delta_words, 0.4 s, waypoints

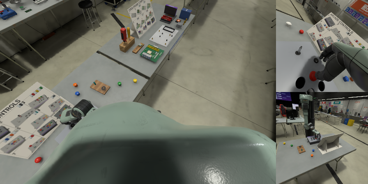R -431 724 148, -13 99 0, -99 -13 -4, 52, tips 19 20 149, 31 91 150, 8 92 150, -13 48 80. Base. Camera 1615, 0 89 46, 100 0 0

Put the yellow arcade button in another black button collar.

R right 114 up 10 away 109 cw 10 tipright 1 close 1t501500500i500500500m500499500r500500500
